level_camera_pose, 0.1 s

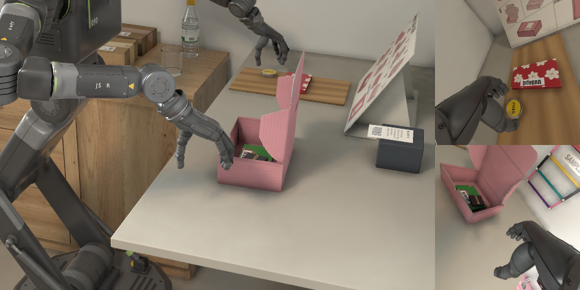R -7 708 1295, 0 100 0, 98 0 21, 80, tips 15 -1 124, 21 94 126, 4 94 126, -12 95 122, -28 95 107. L 204 778 2128, 0 100 0, -96 0 -28, 66, tips 15 -6 124, 21 -88 125, 4 -88 125, -12 -87 121, -27 -88 110. Base. Camera 1680, 2 46 89, 100 -4 0
R498677574500600500598500521080t500500500i500500500m500500500r500500500l500500500 L551694782500600500404500472066t500500500i500500500m500500500r500500500l500500500 B500500500

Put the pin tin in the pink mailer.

R498677574500600500598500521079 L551700782500600500404500472062t500499500i500502500m500501500r500501500l499499500
